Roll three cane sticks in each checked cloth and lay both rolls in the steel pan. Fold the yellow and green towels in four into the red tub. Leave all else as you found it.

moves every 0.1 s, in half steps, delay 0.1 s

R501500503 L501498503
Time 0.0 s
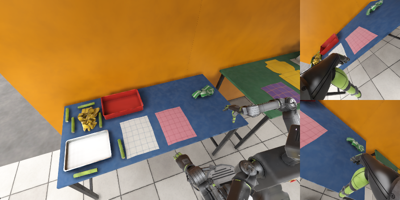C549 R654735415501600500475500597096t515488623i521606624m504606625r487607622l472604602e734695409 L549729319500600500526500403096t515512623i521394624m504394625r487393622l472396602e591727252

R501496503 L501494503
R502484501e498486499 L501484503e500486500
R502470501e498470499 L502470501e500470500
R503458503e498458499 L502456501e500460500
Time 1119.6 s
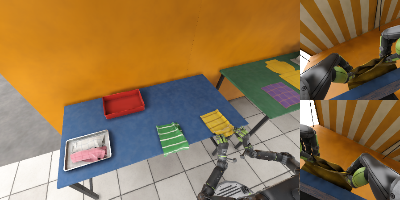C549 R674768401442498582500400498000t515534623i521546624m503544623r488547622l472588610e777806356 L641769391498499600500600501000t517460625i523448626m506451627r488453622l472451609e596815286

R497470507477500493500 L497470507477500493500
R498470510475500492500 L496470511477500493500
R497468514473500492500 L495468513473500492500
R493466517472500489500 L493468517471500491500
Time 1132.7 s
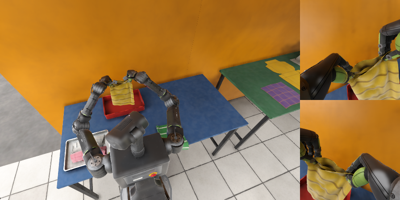C549 R454687469461589524469463588000t515535623i521546624m503544623r488547622l472588610e538702421 L421689457517588544530537412000t517460625i523448626m506451627r488453622l472451609e382708373

R491524501500490500500 L494526489499492497500
R493524502500490500500 L494524489499490497500
R496522500501492498500 L495524492499490497500
R496522500501492498500 L497522492500492500500
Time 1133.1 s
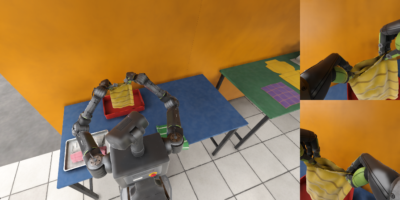C549 R452693469461589521464464586000t515535623i521546624m503544623r488547622l472588610e539705421 L420695456515589544536536414000t517460625i523448626m506451627r488453622l472451609e381712372

R494522500499494497500 L495524492500494500500
R494520500498496499500 L495522492498496499500
R494518498500496500500 L494520493498496499500
R496518499 L496518494
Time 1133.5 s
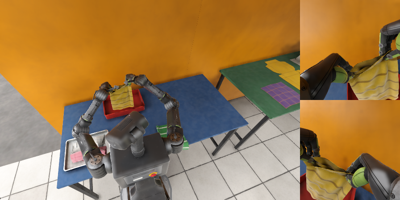C549 R451698470461590519459465584000t515535622i521546624m503544623r488547622l472588610e539708421 L419700454514589544541535416000t517460625i523448626m506451627r488453622l472451609e381715371

R496518499499498497500 L498520495501498498500
R494516498499496497500 L496520494499496497500
R494516498 L496516494
R497516497500498500500 L497514497500498500500
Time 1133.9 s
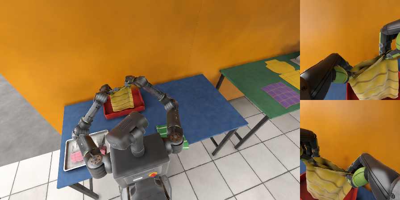C549 R449703470462591517456466583000t515535622i521547624m503544623r488547622l472588610e539711420 L418705454514589544543534417000t517460625i523448626m506451627r488453622l472451609e380719369

R499508497 L499508497500498500500
R501500498
hold
hold
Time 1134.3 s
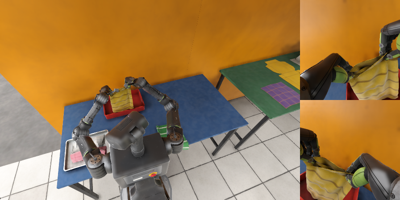C549 R449705470461591517456466583000t515535622i521546624m503544623r488547622l472588610e539712420 L417707453513589544544534417000t517460625i523448626m506451627r488453622l472451609e379720368

hold
L501498498
hold
hold
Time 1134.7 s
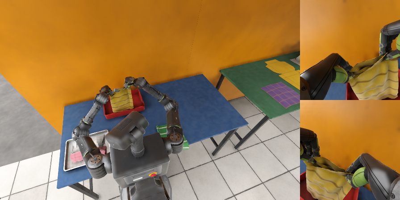C549 R449705469461591517456466583000t515535622i521546624m503544623r488547622l472588610e539712420 L417707453513589544544534417000t517460625i523448626m506451627r488453622l472451609e380720368

R503496497
hold
hold
hold
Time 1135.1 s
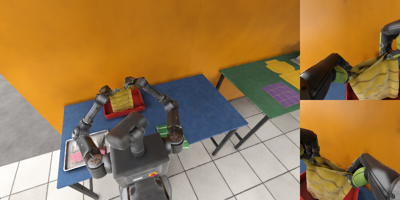C549 R449705469461591517456466583000t515535622i521547624m503544623r488547622l472588610e539712420 L417707454513589544544534417000t517460625i523448626m506451627r488453622l472451609e380720368

R501498498
hold
hold
hold
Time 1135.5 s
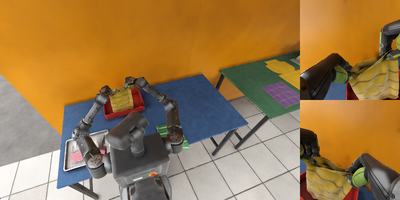C549 R449705469461591517456466583000t515535622i521547624m503544623r488547622l472588610e539712420 L417707454513589544544534417000t517460625i523448626m506451627r488453622l472451609e380720368

hold
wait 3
R502504501 L500502500
R501510503 L502508501
R500512504 L501512503
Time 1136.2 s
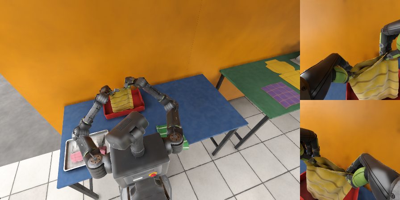C549 R449706470461591517456466583000t515535622i521547624m503544623r488547622l472588610e539713420 L417708454513589544544534417000t517460625i523448626m506451627r488453622l472451609e380721368

R500510506500498500500 L500510506
R499508508 L498508510
R498506512500500500500 L498506512
R496506516502502501500 L496504516502502501500
